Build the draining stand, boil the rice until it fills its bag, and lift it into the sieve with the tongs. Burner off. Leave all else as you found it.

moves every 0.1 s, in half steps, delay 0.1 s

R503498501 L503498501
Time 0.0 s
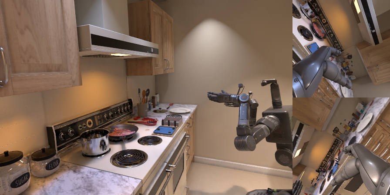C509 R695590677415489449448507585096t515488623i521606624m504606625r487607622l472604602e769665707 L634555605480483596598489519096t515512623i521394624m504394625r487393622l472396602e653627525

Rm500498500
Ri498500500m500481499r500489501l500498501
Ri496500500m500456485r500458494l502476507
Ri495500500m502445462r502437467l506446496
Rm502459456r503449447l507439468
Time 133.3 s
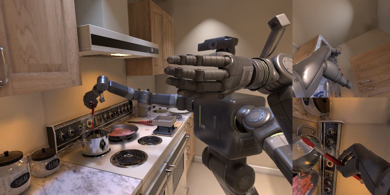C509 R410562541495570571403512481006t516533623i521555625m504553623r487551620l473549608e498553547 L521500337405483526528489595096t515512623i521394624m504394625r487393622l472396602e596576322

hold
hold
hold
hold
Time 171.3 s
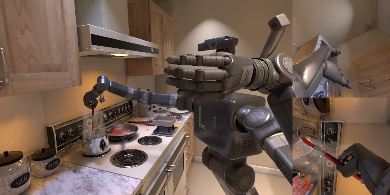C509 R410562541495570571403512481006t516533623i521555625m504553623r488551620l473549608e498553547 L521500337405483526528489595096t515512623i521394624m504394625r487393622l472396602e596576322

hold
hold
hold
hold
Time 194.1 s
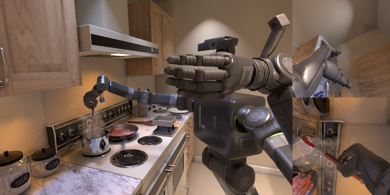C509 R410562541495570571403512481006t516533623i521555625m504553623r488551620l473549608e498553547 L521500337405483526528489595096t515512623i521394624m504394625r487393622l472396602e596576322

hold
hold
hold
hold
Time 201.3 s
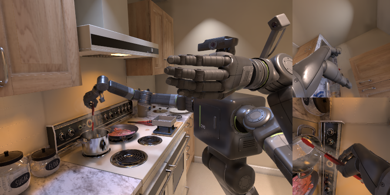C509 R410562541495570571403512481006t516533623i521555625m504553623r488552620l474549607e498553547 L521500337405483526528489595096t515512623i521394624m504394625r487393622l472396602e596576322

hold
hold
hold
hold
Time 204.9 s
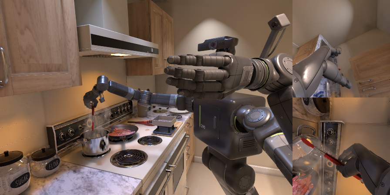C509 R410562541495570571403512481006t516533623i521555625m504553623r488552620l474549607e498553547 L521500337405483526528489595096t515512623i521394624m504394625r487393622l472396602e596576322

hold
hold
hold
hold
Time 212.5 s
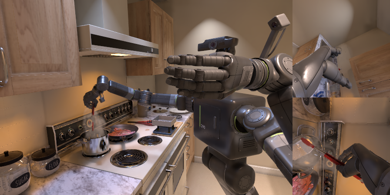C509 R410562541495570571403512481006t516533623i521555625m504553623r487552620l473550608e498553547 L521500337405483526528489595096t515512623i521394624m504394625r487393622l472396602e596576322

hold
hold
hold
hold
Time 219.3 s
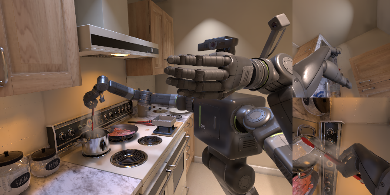C509 R410562541495570571403512481006t516533623i521555625m504553623r488551621l473549608e498553547 L521500337405483526528489595096t515512623i521394624m504394625r487393622l472396602e596576322

hold
hold
hold
hold
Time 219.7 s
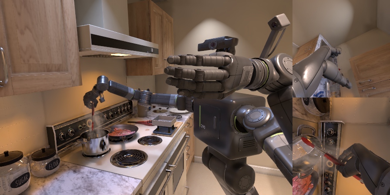C509 R410562541495570571403512481006t516533623i521555625m504553623r488551621l473549608e498553547 L521500337405483526528489595096t515512623i521394624m504394625r487393622l472396602e596576322

hold
hold
hold
hold
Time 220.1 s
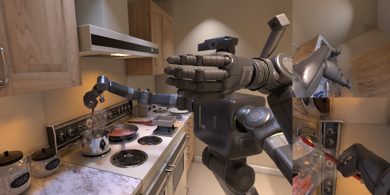C509 R410562541495570571403512481006t516533623i521555625m504553623r488551621l473549608e498553547 L521500337405483526528489595096t515512623i521394624m504394625r487393622l472396602e596576322

hold
hold
hold
hold
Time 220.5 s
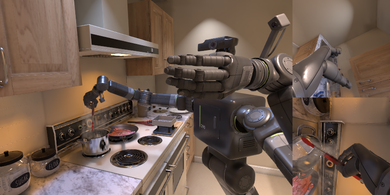C509 R410562541495570571403512481006t516533623i521555625m504553623r488551621l473549608e498553547 L521500337405483526528489595096t515512623i521394624m504394625r487393622l472396602e596576322

Ri497474486r500494497l502499500
hold
hold
hold
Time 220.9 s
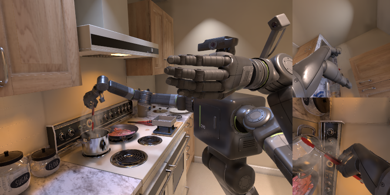C509 R410562541495570571403512481006t516533623i522554625m504553623r487551621l474549608e498553547 L521500337405483526528489595096t515512623i521394624m504394625r487393622l472396602e596576322

hold
hold
hold
hold
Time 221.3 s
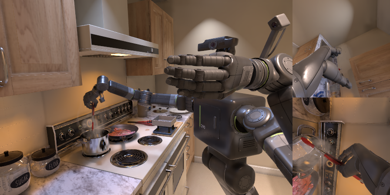C509 R410562541495570571403512481006t516533623i522554625m504553623r487551620l474549608e498553547 L521500337405483526528489595096t515512623i521394624m504394625r487393622l472396602e596576322

hold
hold
hold
Ri497475486l500499499
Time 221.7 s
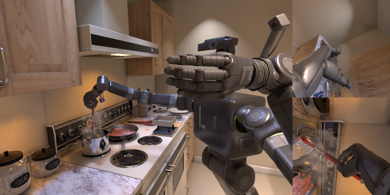C509 R410562541495570571403512481006t516533623i522554625m504553623r487551620l474549608e498553547 L521500337405483526528489595096t515512623i521394624m504394625r487393622l472396602e596576322

hold
hold
hold
hold
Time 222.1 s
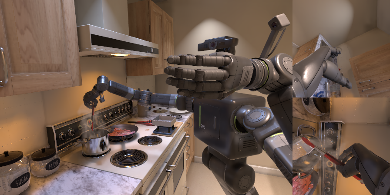C509 R410562541495570571403512481006t516533623i521555625m504553623r487550620l474549608e498553547 L521500337405483526528489595096t515512623i521394624m504394625r487393622l472396602e596576322

hold
hold
hold
hold
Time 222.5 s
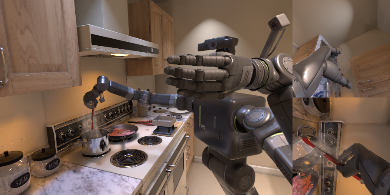C509 R410562541495570571403512481006t516533623i521555625m504553623r487550620l474549608e498553547 L521500337405483526528489595096t515512623i521394624m504394625r487393622l472396602e596576322

hold
hold
hold
hold
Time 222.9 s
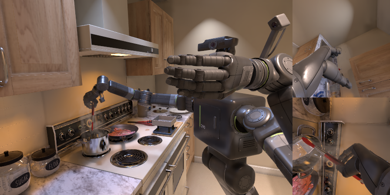C509 R410562541495570571403512481006t516533623i521555625m504553623r487550620l474549608e498553547 L521500337405483526528489595096t515512623i521394624m504394625r487393622l472396602e596576322

hold
hold
Ri498474486r502494497l499499500
hold
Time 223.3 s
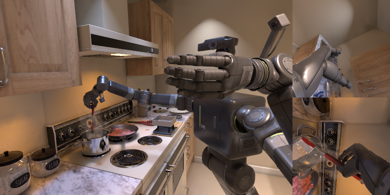C509 R410562541495570571403512481006t516533623i521555625m504553623r487550620l474549608e498553547 L521500337405483526528489595096t515512623i521394624m504394625r487393622l472396602e596576322

hold
hold
Rl500501500
hold
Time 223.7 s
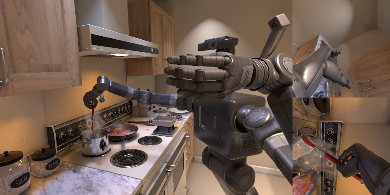C509 R410562541495570571403512481006t516533623i521555625m504553623r489551620l473549608e498553547 L521500337405483526528489595096t515512623i521394624m504394625r487393622l472396602e596576322

hold
hold
hold
hold
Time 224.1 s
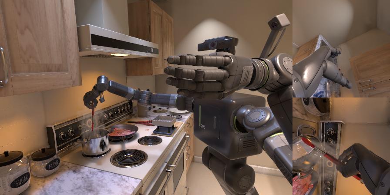C509 R410562541495570571403512481006t516533623i521555625m504553623r489551620l473550608e498553547 L521500337405483526528489595096t515512623i521394624m504394625r487393622l472396602e596576322

hold
hold
hold
hold
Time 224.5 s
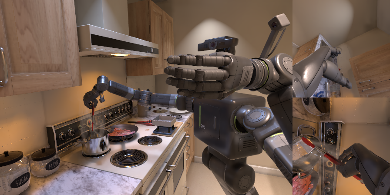C509 R410562541495570571403512481006t516533623i521555625m504553623r489551620l473550608e498553547 L521500337405483526528489595096t515512623i521394624m504394625r487393622l472396602e596576322

hold
hold
hold
hold
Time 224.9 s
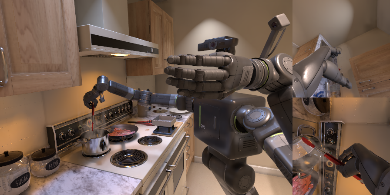C509 R410562541495570571403512481006t516533623i521555625m504553623r489551620l473550608e498553547 L521500337405483526528489595096t515512623i521394624m504394625r487393622l472396602e596576322

hold
hold
hold
hold
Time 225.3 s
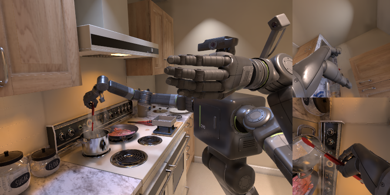C509 R410562541495570571403512481006t516533623i521555625m504553623r489551620l473550608e498553547 L521500337405483526528489595096t515512623i521394624m504394625r487393622l472396602e596576322

hold
hold
hold
hold
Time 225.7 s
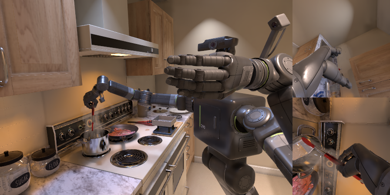C509 R410562541495570571403512481006t516533623i521555625m504553623r489551620l473550608e498553547 L521500337405483526528489595096t515512623i521394624m504394625r487393622l472396602e596576322

hold
hold
hold
Ri498474485r500493496
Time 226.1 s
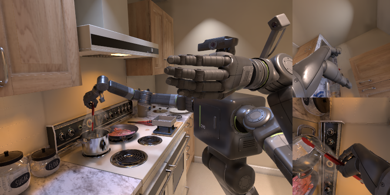C509 R410562541495570571403512481006t516533623i521555625m504553623r489551620l473550608e498553547 L521500337405483526528489595096t515512623i521394624m504394625r487393622l472396602e596576322

hold
hold
hold
hold
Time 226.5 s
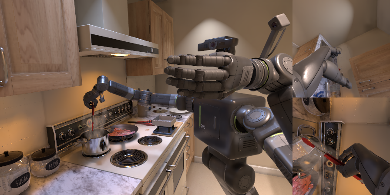C509 R410562541495570571403512481006t516533623i521554625m504553623r487550620l473550608e498553547 L521500337405483526528489595096t515512623i521394624m504394625r487393622l472396602e596576322

hold
hold
hold
hold
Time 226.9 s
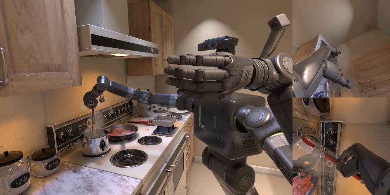C509 R410562541495570571403512481006t516533623i521554625m504553623r487550620l473550608e498553547 L521500337405483526528489595096t515512623i521394624m504394625r487393622l472396602e596576322

hold
hold
hold
hold
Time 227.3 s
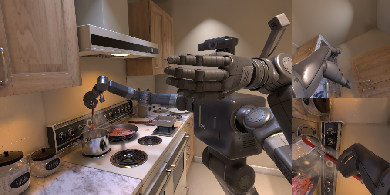C509 R410562541495570571403512481006t516533623i521554625m504553623r487550620l473550608e498553547 L521500337405483526528489595096t515512623i521394624m504394625r487393622l472396602e596576322

hold
hold
hold
hold
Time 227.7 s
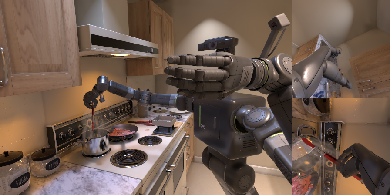C509 R410562541495570571403512481006t516533623i521554625m504553623r487550620l473550608e498553547 L521500337405483526528489595096t515512623i521394624m504394625r487393622l472396602e596576322

hold
hold
hold
hold
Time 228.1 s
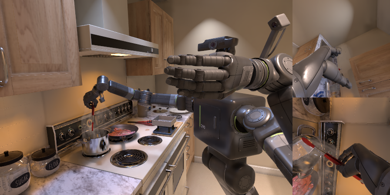C509 R410562541495570571403512481006t516533623i521554625m504553623r487550620l473550608e498553547 L521500337405483526528489595096t515512623i521394624m504394625r487393622l472396602e596576322

hold
hold
hold
hold
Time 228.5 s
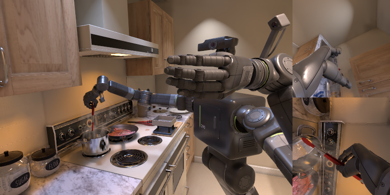C509 R410562541495570571403512481006t516533623i521554625m504553623r487550620l473550608e498553547 L521500337405483526528489595096t515512623i521394624m504394625r487393622l472396602e596576322

hold
hold
hold
hold
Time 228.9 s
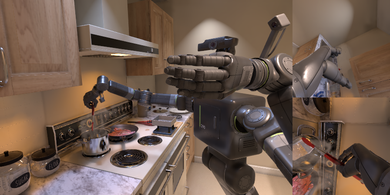C509 R410562541495570571403512481006t516533623i521554625m504553623r487550620l473550608e498553547 L521500337405483526528489595096t515512623i521394624m504394625r487393622l472396602e596576322

hold
hold
hold
hold
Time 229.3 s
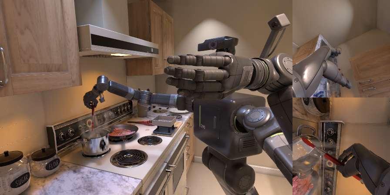C509 R410562541495570571403512481006t516533623i521554625m504553623r487550620l473550608e498553547 L521500337405483526528489595096t515512623i521394624m504394625r487393622l472396602e596576322

hold
hold
hold
hold
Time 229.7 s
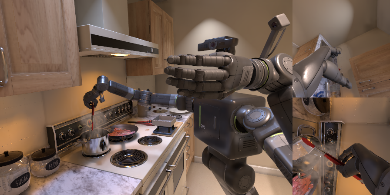C509 R410562541495570571403512481006t516533623i521554625m504553623r487550620l473550608e498553547 L521500337405483526528489595096t515512623i521394624m504394625r487393622l472396602e596576322

hold
hold
hold
hold
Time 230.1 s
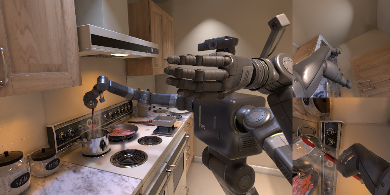C509 R410562541495570571403512481006t516533623i521554625m504553623r487550620l473550608e498553547 L521500337405483526528489595096t515512623i521394624m504394625r487393622l472396602e596576322

hold
hold
hold
hold
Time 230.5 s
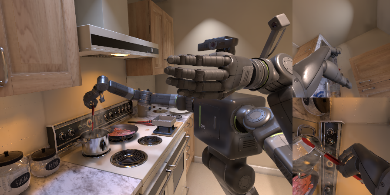C509 R410562541495570571403512481006t516533623i521554625m504553623r487550620l473550608e498553547 L521500337405483526528489595096t515512623i521394624m504394625r487393622l472396602e596576322

hold
hold
hold
hold
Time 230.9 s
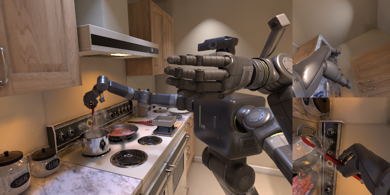C509 R410562541495570571403512481006t516533623i521554625m504553623r487550620l473550608e498553547 L521500337405483526528489595096t515512623i521394624m504394625r487393622l472396602e596576322

hold
hold
hold
hold
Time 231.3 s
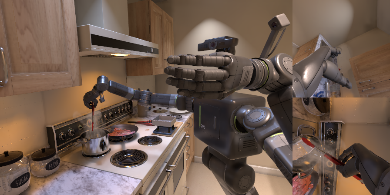C509 R410562541495570571403512481006t516533623i521554625m504553623r487550620l473550608e498553547 L521500337405483526528489595096t515512623i521394624m504394625r487393622l472396602e596576322

hold
hold
hold
hold
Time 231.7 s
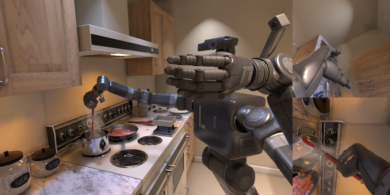C509 R410562541495570571403512481006t516533623i521554625m504553623r487550620l473550608e498553547 L521500337405483526528489595096t515512623i521394624m504394625r487393622l472396602e596576322

hold
hold
hold
hold
